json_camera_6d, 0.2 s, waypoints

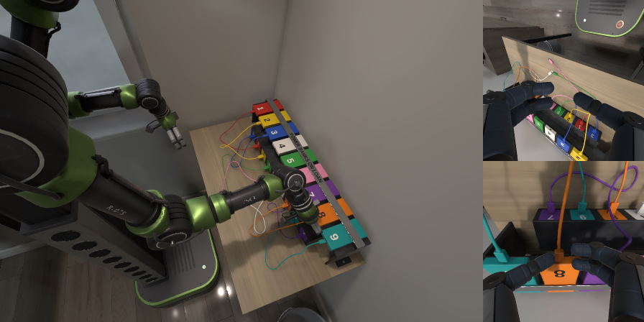R 237 200 811, 32 43 85, -42 -74 53, 21, tips 0 -20 130, 12 18 130, -12 18 131. L -231 -58 907, 39 81 43, -28 -34 90, 25, tips 0 22 129, 12 -21 131, -12 -21 131. Base. Camera 910, 1 -58 -82
{"right": {"position": [0.237, 0.200, 0.811], "rotation": [-0.850, 0.524, 0.059, -0.418, -0.738, 0.530], "gripper": 0.021, "thumb": [0.000, -0.020, 0.130], "index": [0.012, 0.018, 0.130], "middle": [-0.012, 0.018, 0.131]}, "left": {"position": [-0.231, -0.058, 0.907], "rotation": [-0.876, 0.472, -0.095, -0.282, -0.343, 0.896], "gripper": 0.025, "thumb": [0.000, 0.022, 0.129], "index": [0.012, -0.021, 0.131], "middle": [-0.012, -0.021, 0.131]}, "base": [0.000, 0.000, 0.000]}

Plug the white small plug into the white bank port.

{"right": {"position": [0.237, 0.201, 0.811], "rotation": [-0.849, 0.524, 0.059, -0.419, -0.738, 0.530], "gripper": 0.024, "thumb": [0.000, -0.021, 0.130], "index": [0.012, 0.019, 0.130], "middle": [-0.012, 0.019, 0.131]}, "left": {"position": [-0.231, -0.058, 0.906], "rotation": [-0.876, 0.473, -0.094, -0.281, -0.343, 0.896], "gripper": 0.025, "thumb": [0.000, 0.021, 0.129], "index": [0.012, -0.021, 0.131], "middle": [-0.012, -0.021, 0.131]}, "base": [0.000, 0.000, 0.000]}
